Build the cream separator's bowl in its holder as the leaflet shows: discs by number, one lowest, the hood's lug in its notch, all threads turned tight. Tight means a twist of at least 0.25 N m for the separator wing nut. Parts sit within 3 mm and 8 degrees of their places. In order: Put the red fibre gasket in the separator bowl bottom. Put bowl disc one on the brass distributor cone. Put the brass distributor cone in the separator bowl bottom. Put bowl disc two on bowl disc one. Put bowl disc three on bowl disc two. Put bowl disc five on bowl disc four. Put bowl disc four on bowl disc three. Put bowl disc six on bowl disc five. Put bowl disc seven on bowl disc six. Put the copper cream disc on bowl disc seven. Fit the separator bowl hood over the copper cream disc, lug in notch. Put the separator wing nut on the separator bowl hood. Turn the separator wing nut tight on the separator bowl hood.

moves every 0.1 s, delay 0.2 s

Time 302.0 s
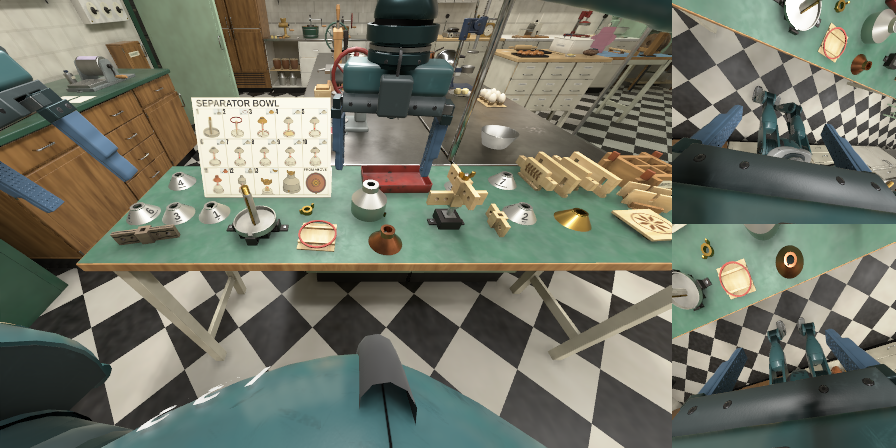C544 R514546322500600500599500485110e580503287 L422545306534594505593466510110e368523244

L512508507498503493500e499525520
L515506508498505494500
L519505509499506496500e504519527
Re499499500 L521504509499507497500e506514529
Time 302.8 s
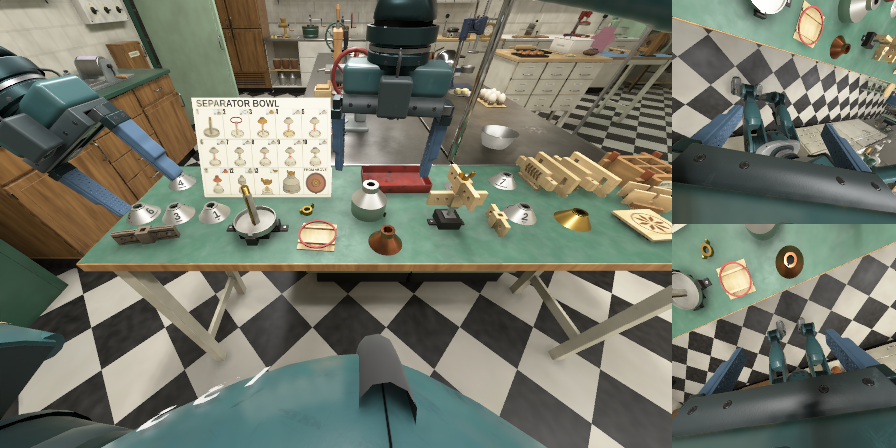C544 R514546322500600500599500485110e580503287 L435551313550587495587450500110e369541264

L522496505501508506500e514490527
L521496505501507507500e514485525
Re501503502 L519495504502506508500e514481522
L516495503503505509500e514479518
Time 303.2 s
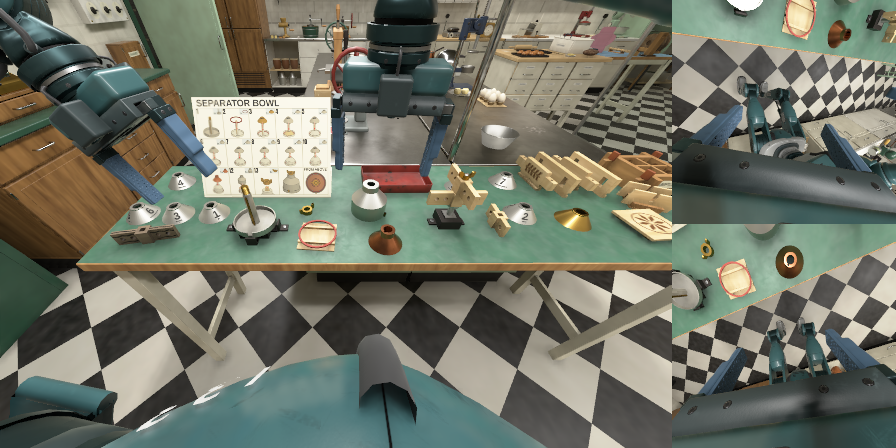C544 R514546322500600500599500485110e580502287 L445549316543590489589456489110e375538277

L514494503503504509500e514478515
L512494503503504509500e514478513
L510494502504503510500e514478511
L507494502504502510500e513476507
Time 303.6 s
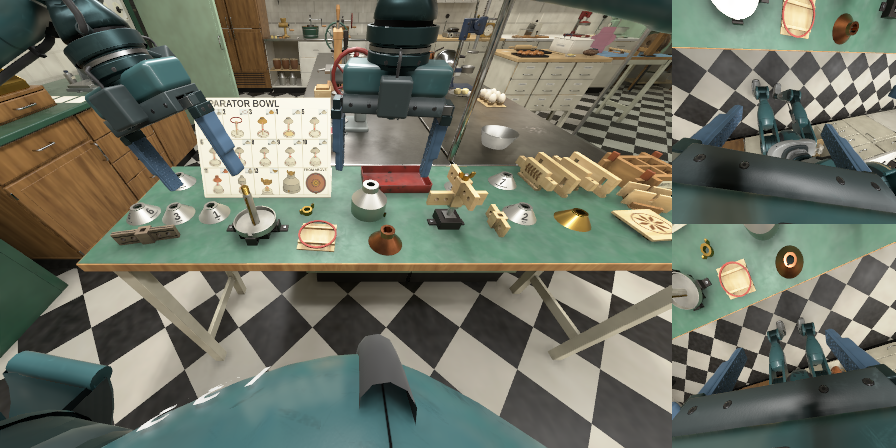C544 R514546322500600500599500485110e580503287 L452547318529595489593469481110e381529286

L505494502504501509500e511477504
L504495502504500508500e510479502
L503495502503500508500e510481502
L501495502503500507500e509484501
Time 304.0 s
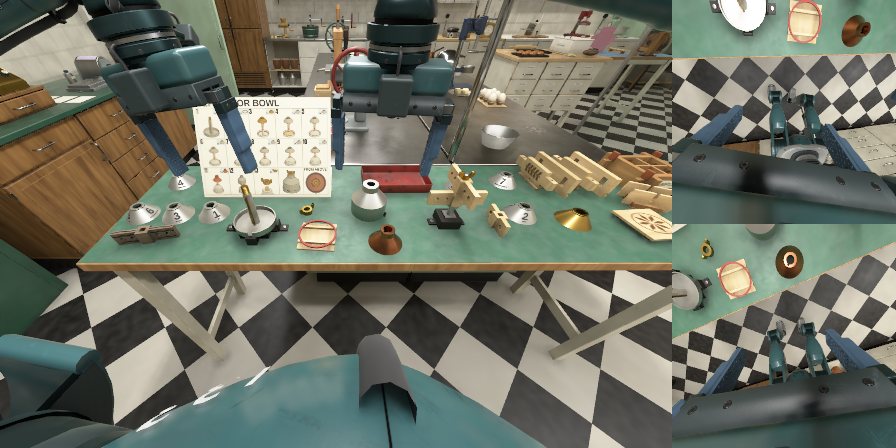C544 R514546322500600500599500485110e580503287 L456544319514599494596484476110e387519289

L500495502503500506500e507487500
L500496502502499504500e505489499
L500498501501499503500e504492499
L500499501501500502500e502495499
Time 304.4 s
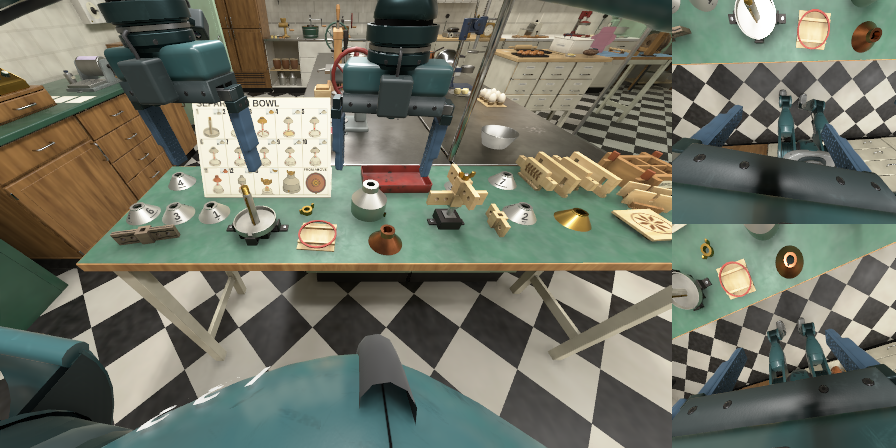C544 R514546322500600500599500485110e580503287 L457542320502600499597497476110e391510289

hold
hold
hold
R507501498500500500470 L503505503500497501460
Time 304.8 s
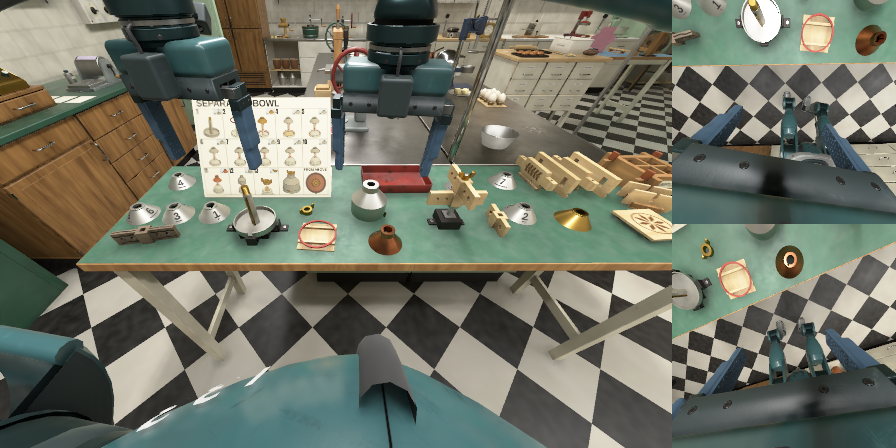C544 R514546322500600500599500485110e580503287 L456541320500600500597500476110e392509289

R516502496 L507510507499492501460
R529504494 L511515511496481500460
R539506492 L513519514494470500460
R547507490500499500500 L514521515493465499460
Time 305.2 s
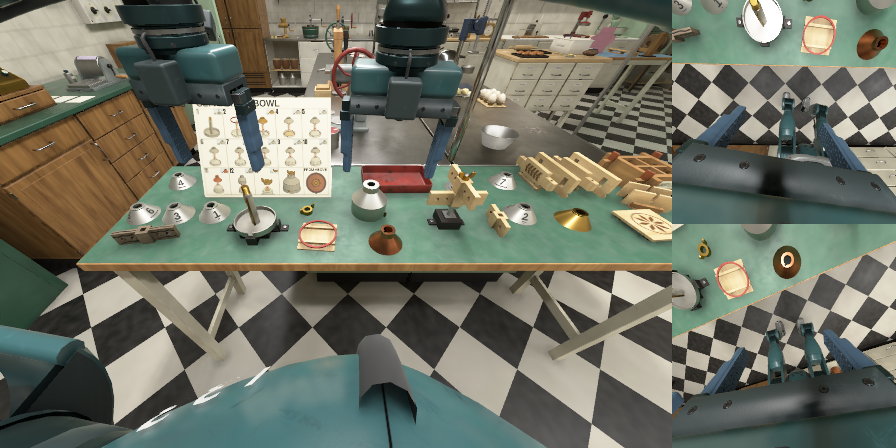C544 R517546322500600500599500485100e584504286 L458543322499600499598500482097e393509291

R552508489e542510476 L514521515493465499460e510501509
R553508488499499500500e540510472 L514520515493465498462e509501508
R553508488499498500500 L515519515494464497500e506504507
R552508488 L515520516495465496500e504507507
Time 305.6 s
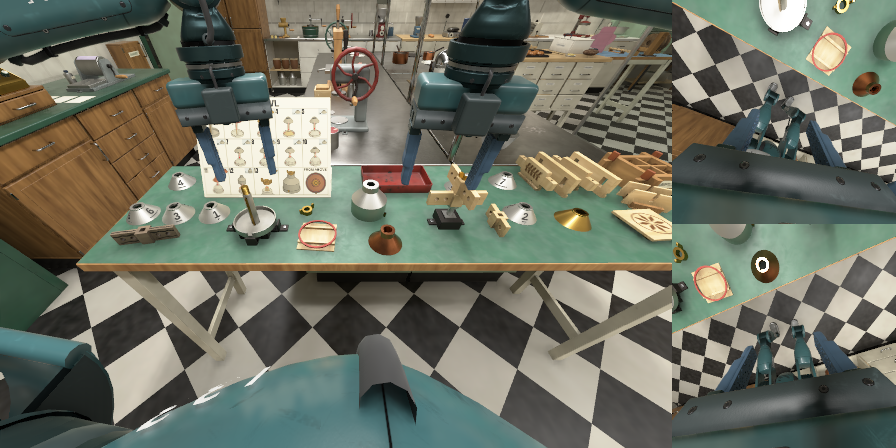C544 R540550317499600501599501486080e605509275 L464554329504599489593501537057e399510297

R552508489500499499500 L515521516495465495500e502507505
R553507489500498499500 L515520516495464494500
R553507488 L515519517496464494500
R553508488499499500500 L515520518497465494500
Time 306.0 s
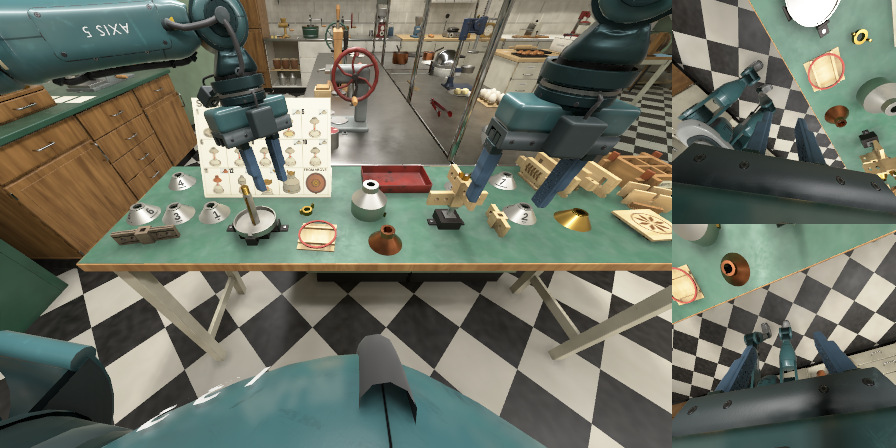C544 R561553313499600501599501488080e617514264 L470562335515598486566500576032e400512299

R552508489499499500500 L515521518498465494500
R552507489500498499500 L514521517499465493500e498503500
R553507489 L513522517500464493500
R553508488500499500500 L512522517501464493500
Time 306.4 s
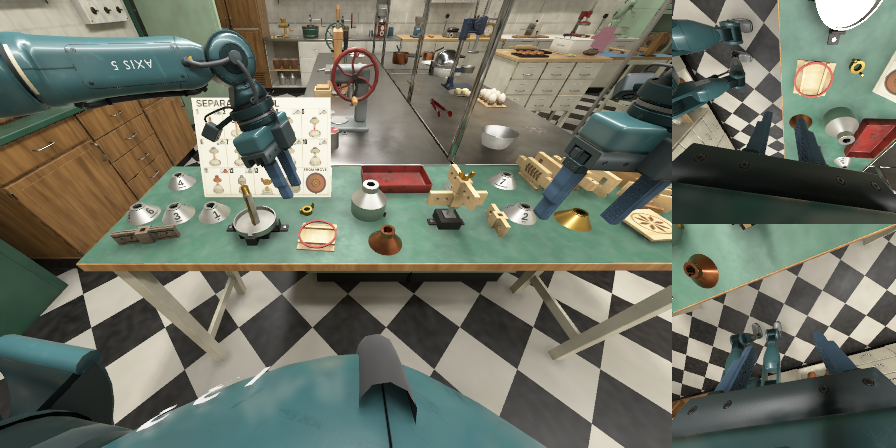C544 R584556308499600500600501491080e627523249 L477571343529595494517501599032e400516301

R550508489500499500500 L510523516501465494500
R545506491500498499500 L509524515502465494500
R539505492 L507526513503464494500
R531504494500499499500 L506526511504465495500e510501507
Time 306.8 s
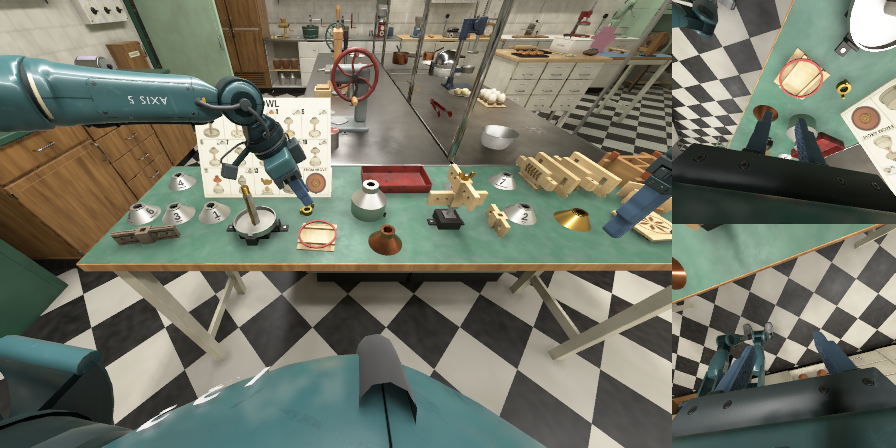C544 R607560303499600500600501493080e632530236 L482581351537592514464500593032e401517301

R524503495 L504526510504466496500e510514511
R515503497 L502527510504465496500e510526514
R508502499500500500500 L500527510505465496500e514526515
R504500500 L500528508505472497500
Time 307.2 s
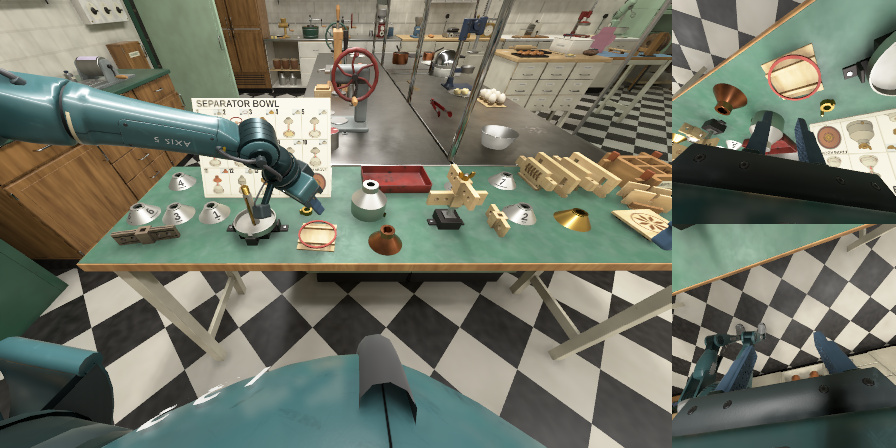C544 R622561300500600500600500495080e633533230 L485593356529588538422499562032e405519304

L501528505504481499500
R500500500 L500527503502489500500
L500522501
L499515500
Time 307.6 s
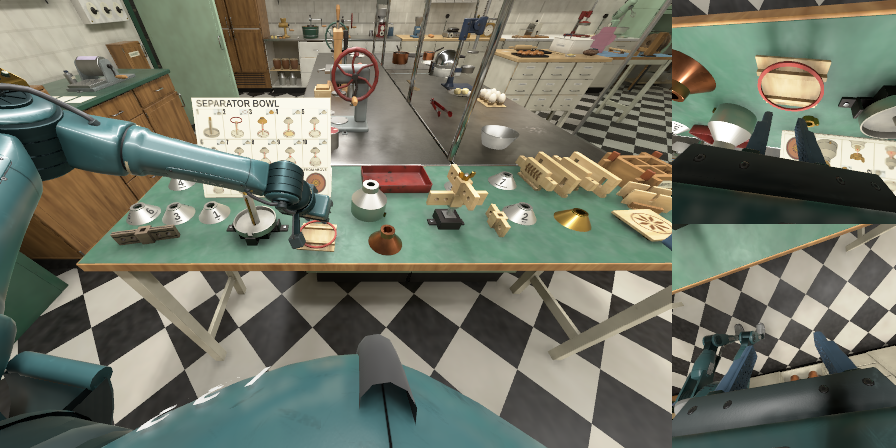C544 R624562300500600500600500495080e633533229 L485605359514583554403500525032e411529310

L500508500
L500504500
hold
hold
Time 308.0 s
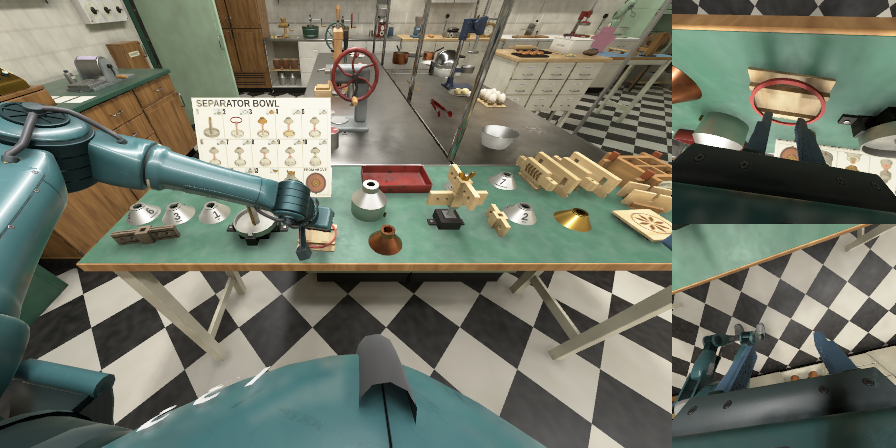C544 R624562300500600500600500495080e633533229 L485612360512583555402500522032e413534312

hold
R506502498 L500507502500500499540
R514504496 L499513503500500499540e504506502
R524508494500499500500 L499511502500500500540
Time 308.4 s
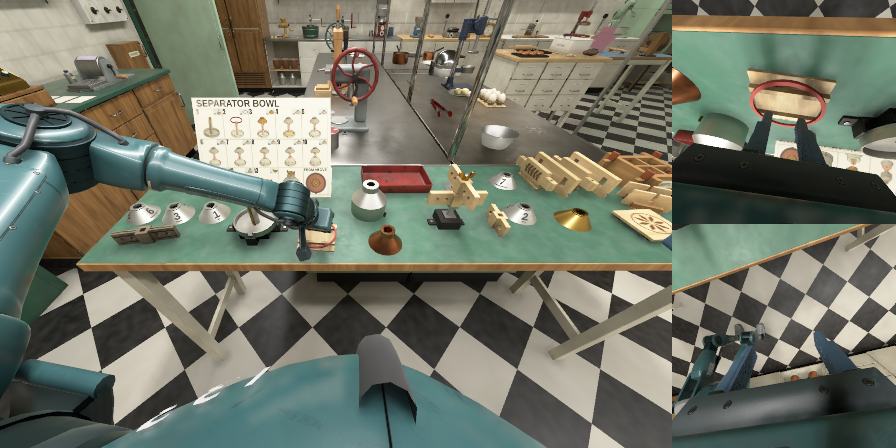C544 R624562300500600500600500495080e633533229 L485613360512583555402500522032e413534312

R533511491 L500505501500500500534
R541513488500499500500
R546514488500498500500
R547515488500497500500
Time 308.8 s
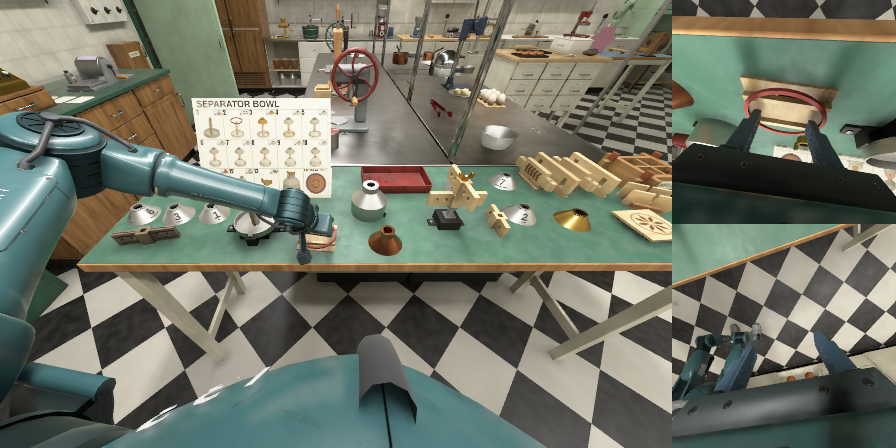C544 R637566297499600500600501496080e634536225 L485617361512583555402500522067e414536312

R547515487500497499500
R547514487500498499500
R544513488500498499500 L500499500
R539512490500497499500 L500493500
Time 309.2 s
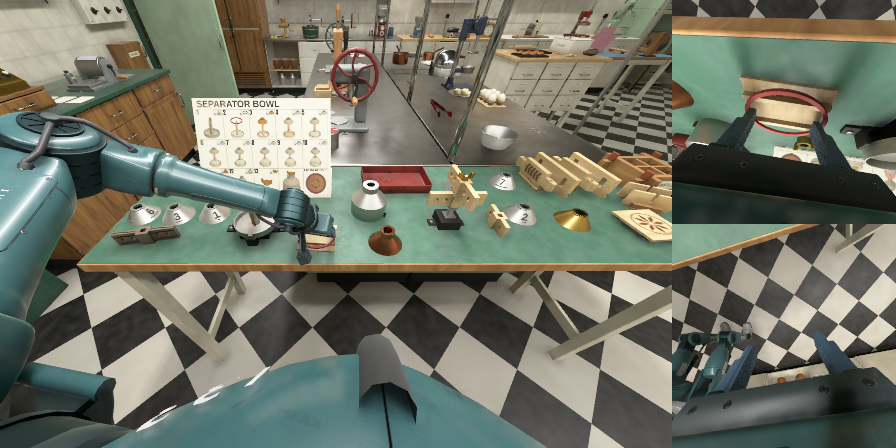C544 R657573291499600500600501500080e634538222 L485617361512583555402500522075e414536312

R534511491500497499500 L500485500
R527508493500497499500 L500472500
R520506495 L499462499
R513504498 L496453498e489472490
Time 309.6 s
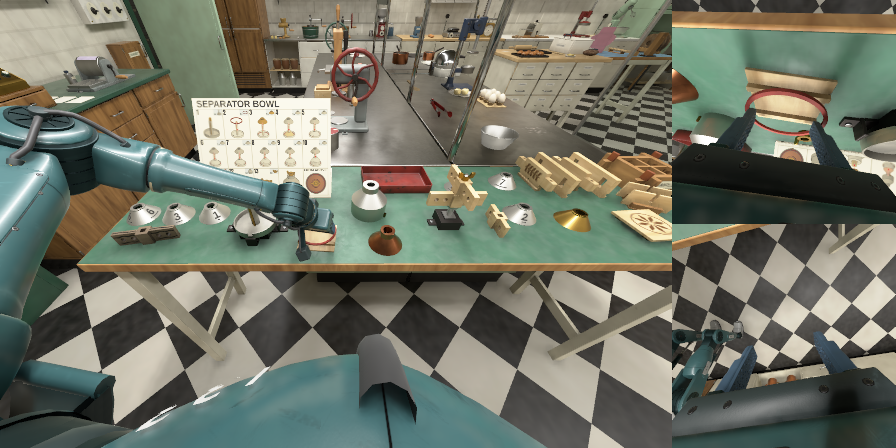C544 R674578286499600500600501504080e634538224 L485612360512583555402500522075e413534312

R507502499500500500500e500497503 L492449497e488470487
R503500499 L488448495e483474484
L483450493e479478481
L479454490500500501500e476482479
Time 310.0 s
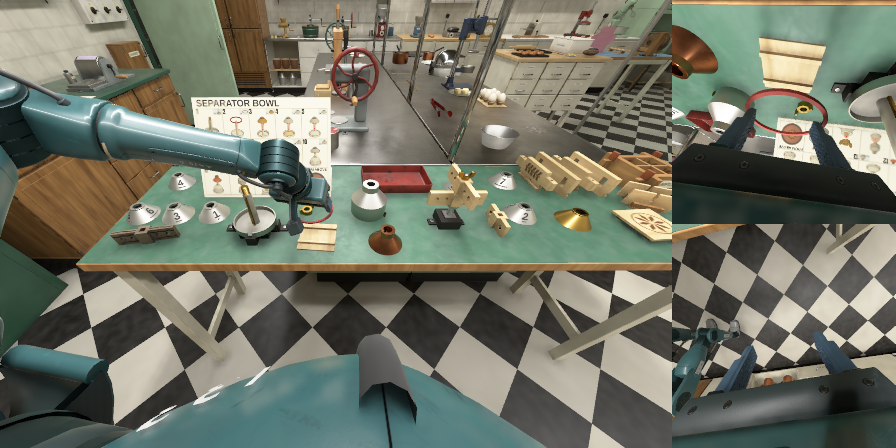C544 R679579285499600500600501505080e634537226 L482591359512583555402501522075e408523308

L477457489e475486477
L476463489e476490477
L477470490500500500500e479494479
L481477492
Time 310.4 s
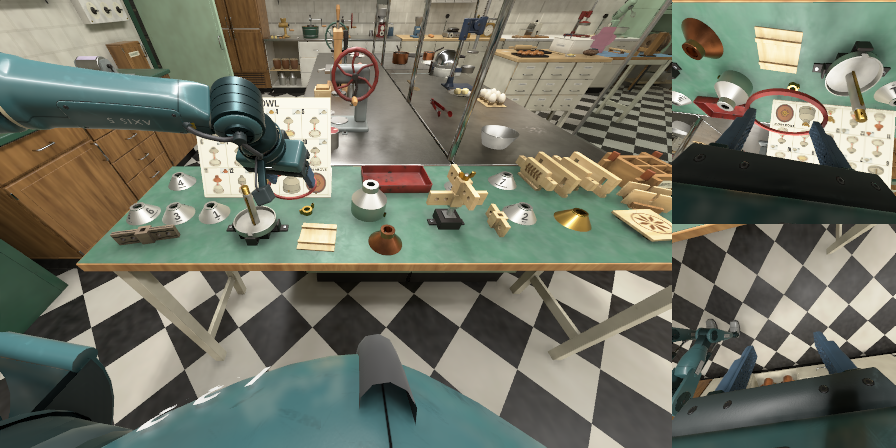C544 R679579285500600500600500505080e634536226 L473570355512583555402500522075e398515298

L485483494
L491489496
L495494498
hold
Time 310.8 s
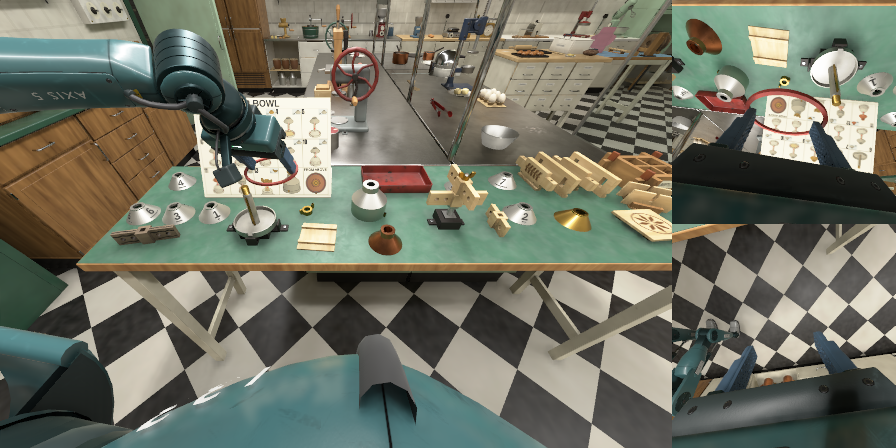C544 R679579285500600500600500505080e634536226 L465561351512583554402500522075e390513290

hold
L500500500
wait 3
B501500501
B503500501
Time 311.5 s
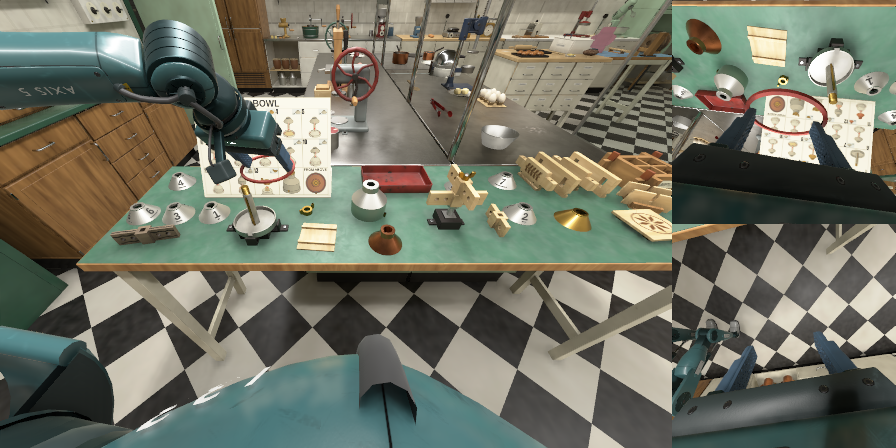C544 R679579285500600500600500505080e634537226 L464560351512583554402500521075e389513289

B504500501
B505500501
B505500502
B506500503
